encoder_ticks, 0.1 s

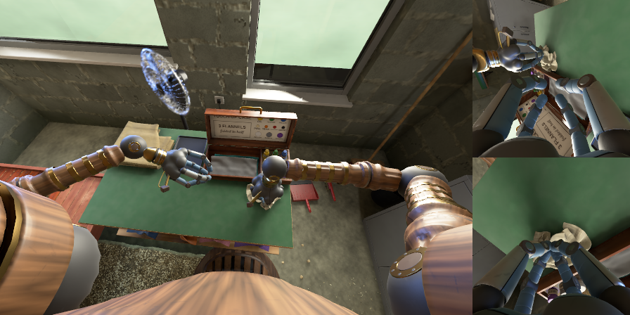R joints 50 61 -120 129 49 -88 82, 403 -100 897, 0 0 -100, 100 9 0, 1, tips 0 -10 179, 8 0 179, 0 11 180, -14 1 179. L joints 87 70 -118 127 102 -49 -18, 440 156 1025, 0 -78 -62, -71 44 -55, 32, tips 0 26 178, 25 0 178, 0 -26 178, -26 0 179. Torso joints 477. Camera 102 5 1707, 53 4 -85, 7 -100 0
2618,2743,685,3518,2609,1045,2986,1,0,-10,179,8,0,179,0,11,180,-14,1,179,3040,2839,710,3493,3206,1489,1842,32,0,26,178,25,0,178,0,-26,178,-26,0,179,477

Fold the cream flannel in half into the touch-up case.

2614,2754,704,3534,2629,1032,2993,0,0,15,162,-27,0,152,0,-27,152,23,0,153,3040,2839,710,3493,3206,1489,1843,32,0,26,178,26,0,178,0,-26,178,-25,0,179,477
